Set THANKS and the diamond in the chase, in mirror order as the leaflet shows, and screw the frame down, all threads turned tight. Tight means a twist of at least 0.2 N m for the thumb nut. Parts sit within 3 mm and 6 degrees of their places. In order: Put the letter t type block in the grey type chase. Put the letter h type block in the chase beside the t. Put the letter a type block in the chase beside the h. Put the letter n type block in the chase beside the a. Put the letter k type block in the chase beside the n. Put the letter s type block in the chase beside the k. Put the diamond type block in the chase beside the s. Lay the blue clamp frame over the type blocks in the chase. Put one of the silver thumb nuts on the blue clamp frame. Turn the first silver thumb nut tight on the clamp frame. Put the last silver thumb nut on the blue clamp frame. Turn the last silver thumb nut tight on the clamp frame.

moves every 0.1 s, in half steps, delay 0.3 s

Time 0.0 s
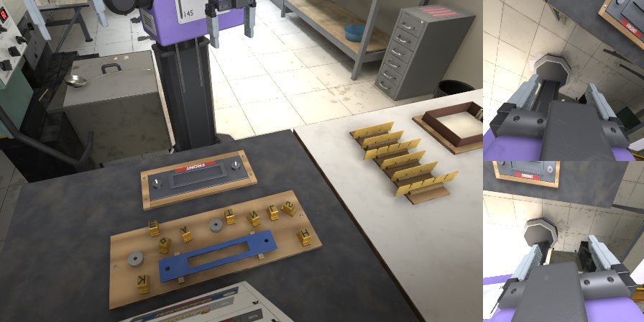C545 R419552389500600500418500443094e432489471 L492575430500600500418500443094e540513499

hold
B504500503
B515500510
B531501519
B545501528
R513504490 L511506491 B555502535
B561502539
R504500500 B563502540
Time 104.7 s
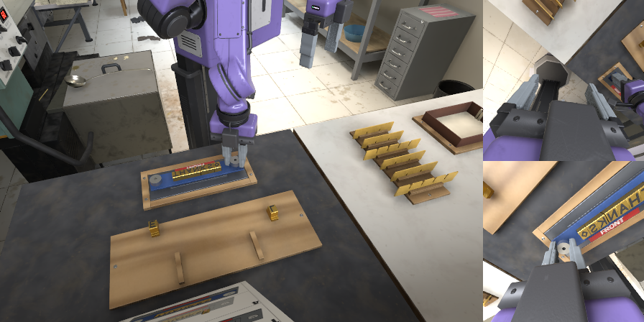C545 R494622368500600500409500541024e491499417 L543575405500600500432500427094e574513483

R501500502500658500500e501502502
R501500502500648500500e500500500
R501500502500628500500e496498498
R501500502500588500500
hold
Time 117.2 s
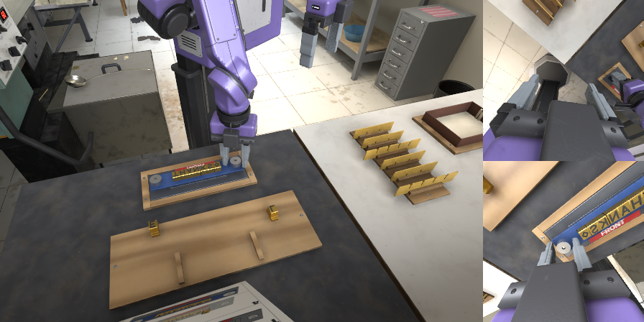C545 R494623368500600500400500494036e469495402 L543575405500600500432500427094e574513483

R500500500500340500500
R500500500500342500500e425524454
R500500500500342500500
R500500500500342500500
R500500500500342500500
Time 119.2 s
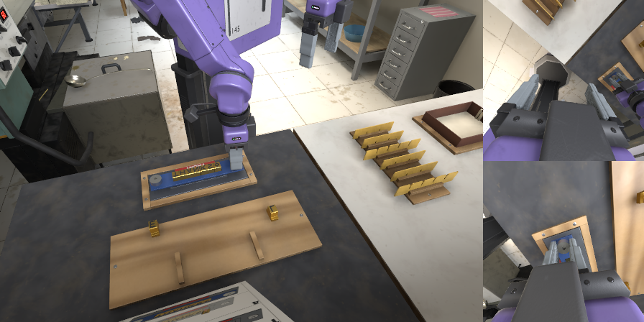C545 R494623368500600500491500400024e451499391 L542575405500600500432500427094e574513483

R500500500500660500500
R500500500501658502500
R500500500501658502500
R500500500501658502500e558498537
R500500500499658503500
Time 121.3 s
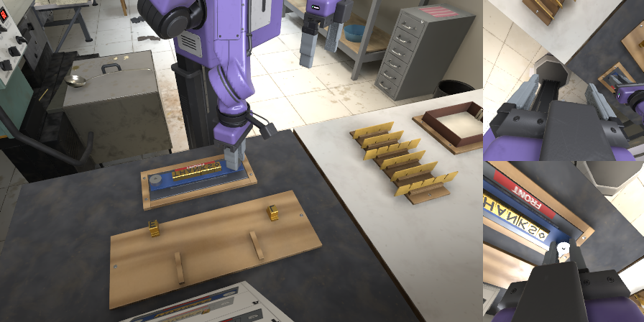C545 R494623368500600500545500589024e491500416 L543575405500600500432500427094e574513483

R500500500500382500500
R500500500498360501500
R500500500500348500500
R500498500500342500500
R500498500500340500500e436486457
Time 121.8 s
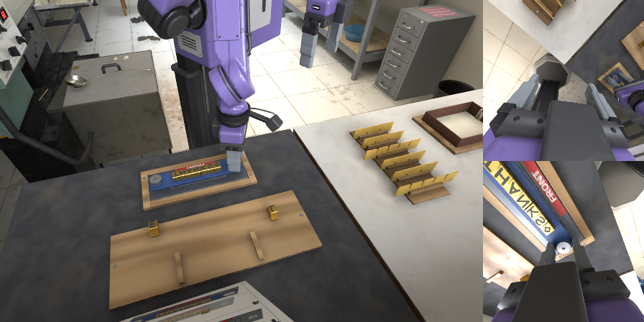C545 R494623368500600500493500600036e486498413 L543575405500600500432500427094e574513483

R500500500499340498500
R500500500499342498500
R500500500500342500500
R501500502500342500500
R501500502500340500500
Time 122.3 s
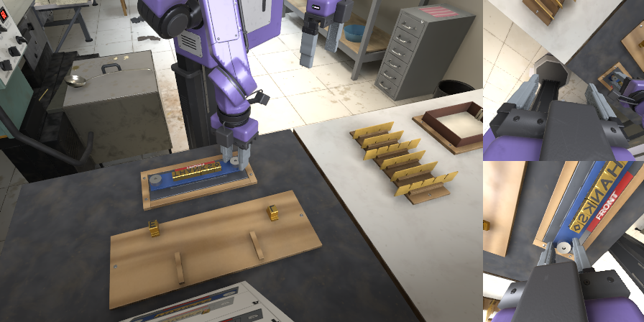C545 R494623368500600500407500537036e474495405 L543575405500600500432500427094e575513483

R500500500500342500500
R500500500500342500500
R499498498500342500500
R500498500500342500500
R500500500500342500500e423528453
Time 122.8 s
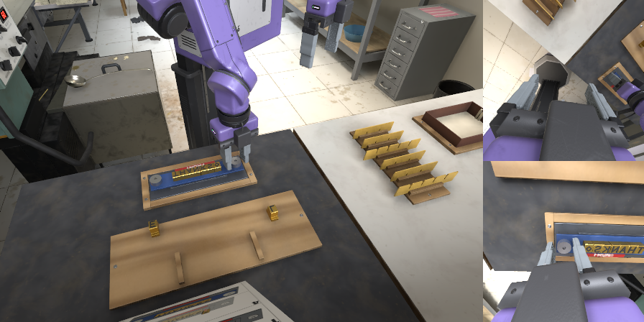C545 R494623368500600500426500433036e461496397 L543575405500600500432500427094e575513483

R500500500500342500500
R500500500499340498500
R499500498499344498500
R500500500499354498500e427550460
R500500500498372501500
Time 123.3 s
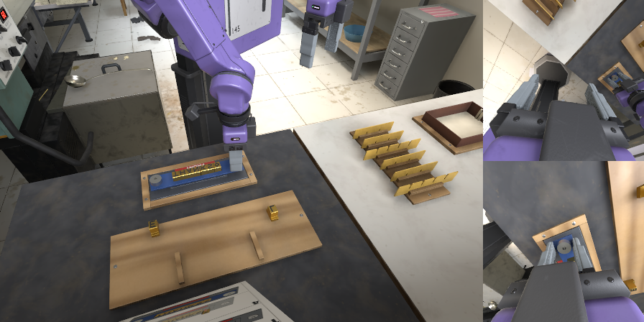C545 R494623368500600501529501404036e446502388 L543575405500600500432500427094e575513483

R502500499498412501500
R500500500498460501483
R500500500500522500500e506494506
R501500502500572500500
R501500502500616500500
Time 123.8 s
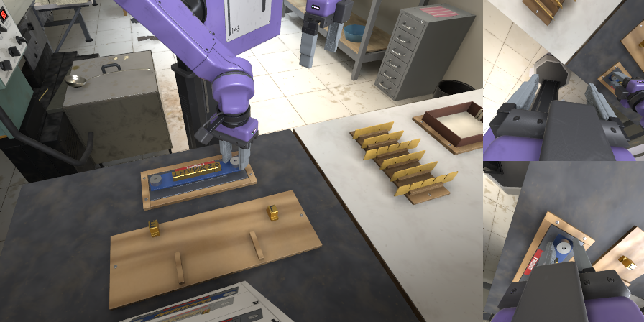C545 R494623368500600500589500454025e435510382 L543575405500600500432500427094e575513483

R501500502500640500493e567452537
R501500502500654500500
R501500502500658500504
R501500502500660500500
R501500502501660502500
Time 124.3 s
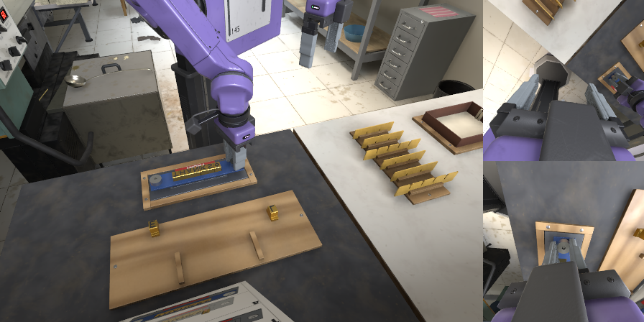C545 R494623368500600500535500406024e445503387 L542575405500600500432500427094e574513483

R501500502501658502500e573478543
R500500500501658502500
R500500500501658502500
R500500500499658503500
R500500500499658503500
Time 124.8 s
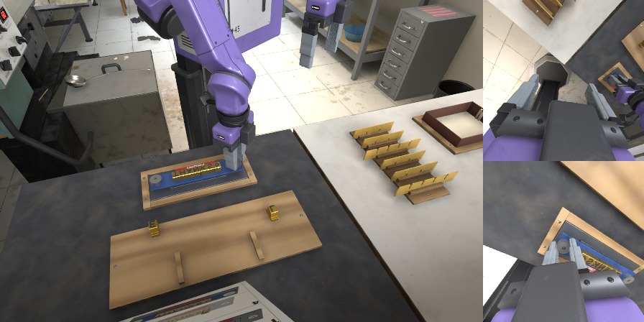C545 R494623368500600500431501428024e460496396 L543575405500600500432500427094e574513483

R500500500499658503500
R500500500498660501500
R500500500499660503500e557504536
R500500500499660503500
R500500500501658502500
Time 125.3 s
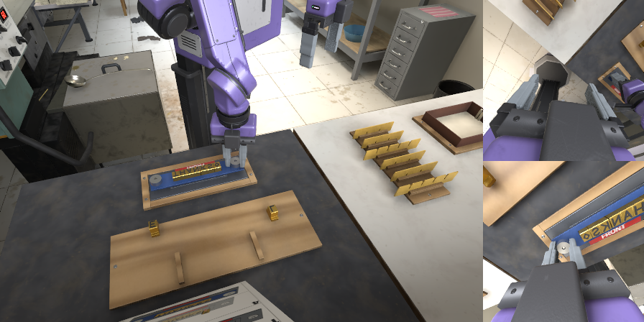C545 R494623368501600500405500531024e473495404 L543575405500600500432500427094e574513483

R500500500500658500500
R500500500500656500500
R500500500501646502500
R500500500501628502500
R500500500501588502500
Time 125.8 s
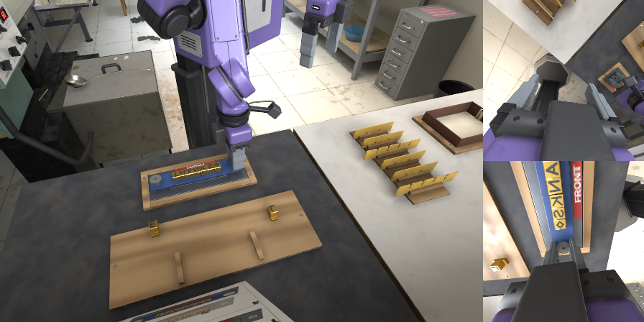C545 R494623368501600500486500599024e484497411 L543575405500600500432500427094e574513483

hold
hold
hold
hold
R498500501500466500512
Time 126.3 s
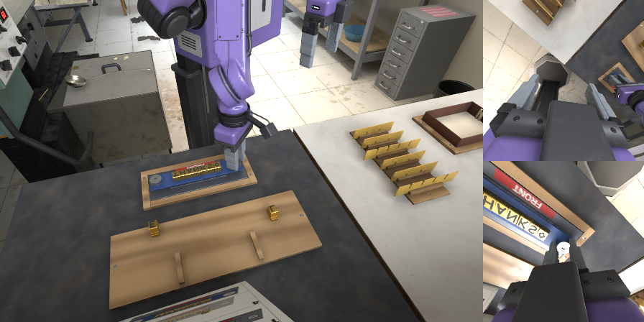C545 R494623368500600500544500590024e490499416 L543575405500600500432500427094e574513483

R498500501500428500500
R498500501500390500500
R500500500500368500500
R500500500500358500500
R502498499500352500500
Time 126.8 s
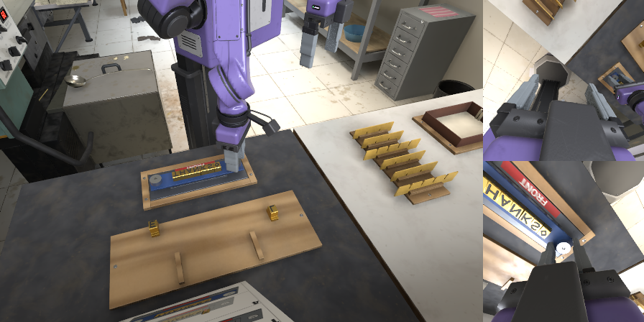C545 R494623368500600500515500599036e487498414 L543575405500600500432500427094e574513483

R500498500500352500500
R500500500500352500500
R500500500499352498500
R500500500499352498500
R500500500500352500500
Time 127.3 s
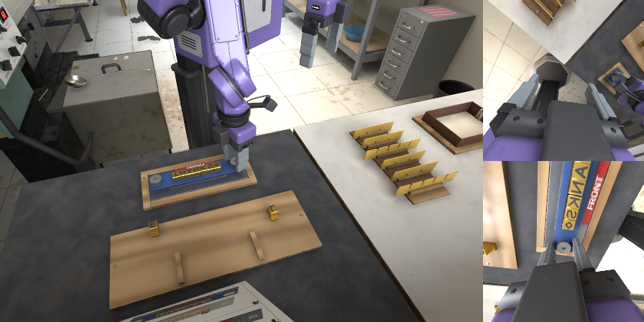C545 R494623368500600500424500565036e477496407 L543575405500600500432500427094e574513483

R501500502500352500500
R500500500500352500500
R500500500500354500500
R500500500500364500500
R500500500500380500500e447512467
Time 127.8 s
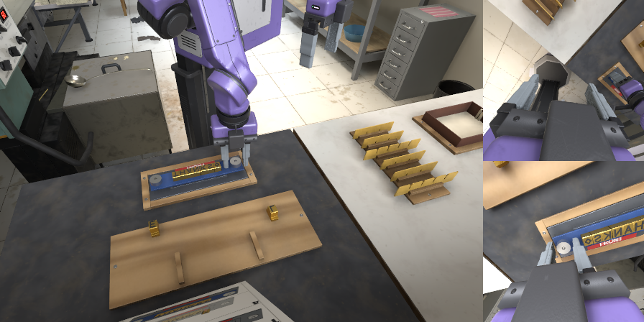C545 R494623368500600500406500466036e466495400 L543575405500600500432500427094e574513483

R500498500500420500500
R500498500500462500476
R500500500500522500500
R501500502500570500500
R500500500498610501500
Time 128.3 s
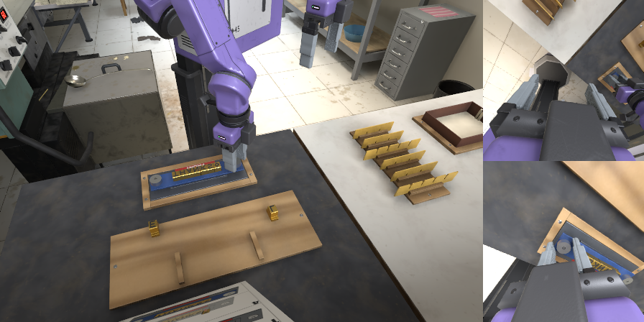C545 R494623368500600501454500411036e457497394 L543575405500600500432500427094e574513483

R500500500498634501500
R500500500498646501500
R500500500500650500500
R500500500500640500500
R500500500501626502500
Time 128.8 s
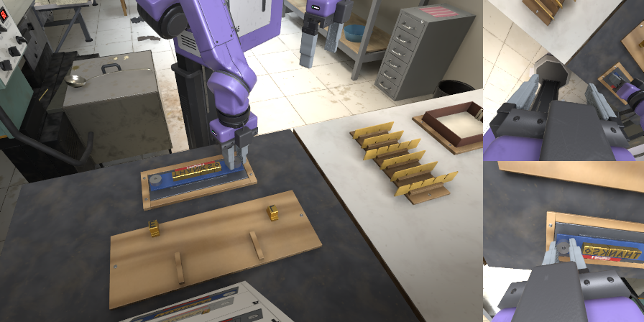C545 R494623368500600500408500462024e466495400 L543575405500600500432500427094e574513483

R500500500501608502500e538502524
R500500500499596503500
R500500500499588503500
R500500500501584502500
R500500500500582500500
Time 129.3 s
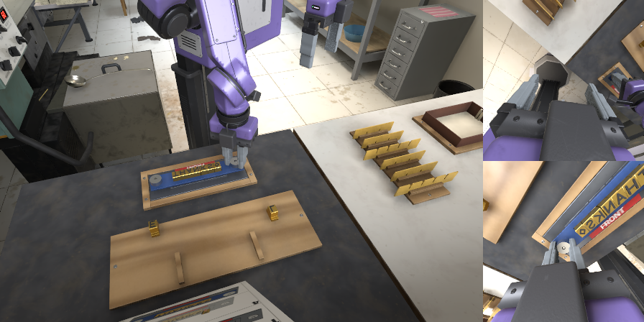C545 R494623368501600500412500547024e475495405 L543575405500600500432500427094e574513483

R500500500500582500500
R500500500500584500500
R500500500501582502500
R500500500500484500500
hold
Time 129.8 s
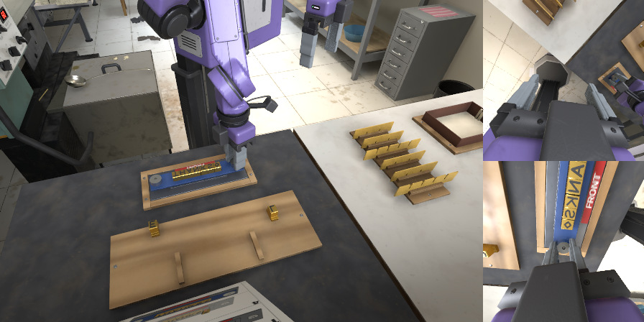C545 R494623368501600500451500587024e481496409 L543575405500600500432500427094e574513483

hold
hold
hold
R500500500500494500518
R500496500498496501500
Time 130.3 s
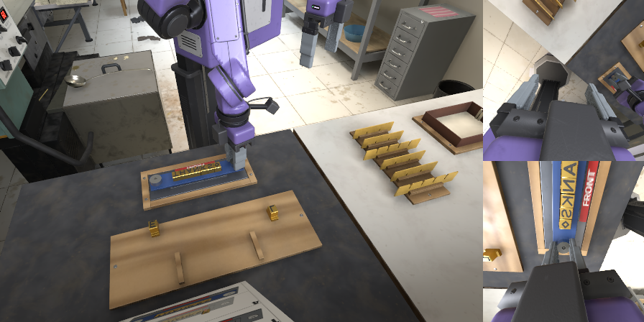C545 R494623368501600500447500585024e481496409 L543575405500600500432500427094e574513483

R500480500
R498462501498498501538
R495448499
R489442497
R478422495
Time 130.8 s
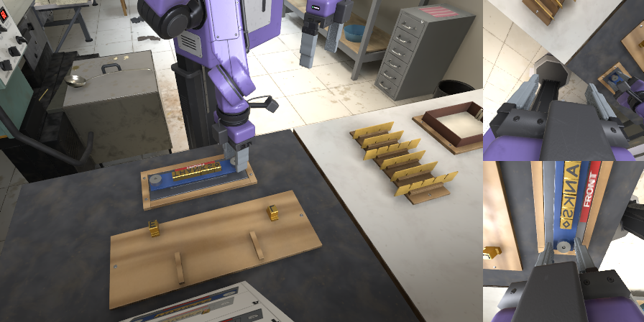C545 R494621368500600499446501584072e480495412 L543575405500600500432500427094e574513483

R471398492
R463380490503500501500e476476592
R463378490e519496605
R473404493e543510591
R485436495e542514561
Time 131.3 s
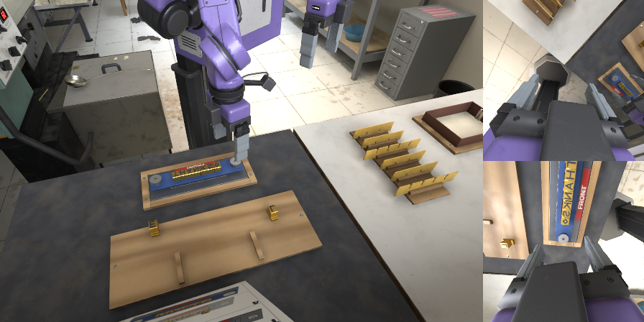C545 R490604367500600499446501584080e473489424 L543575405500600500432500427094e574513483

Re525510529
R496488498500500500500
R497498499
hold
hold
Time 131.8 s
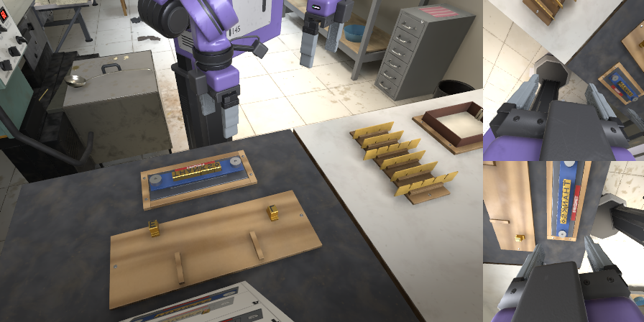C545 R486591366500600500446500584080e479491436 L543575405500600500432500427094e574513483

hold
hold
hold
R502500499
R502500499
hold
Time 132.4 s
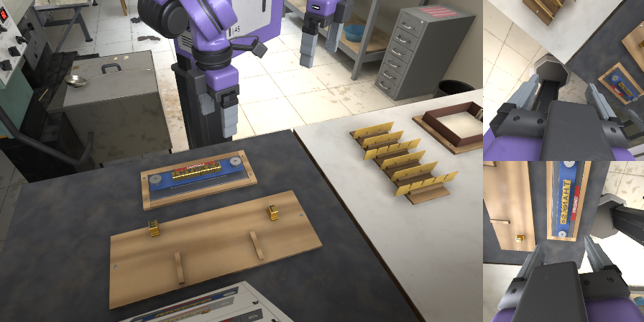C545 R486591366500600500446500584080e479491437 L543575405500600500432500427094e574513483

hold
hold
hold
hold
hold
hold
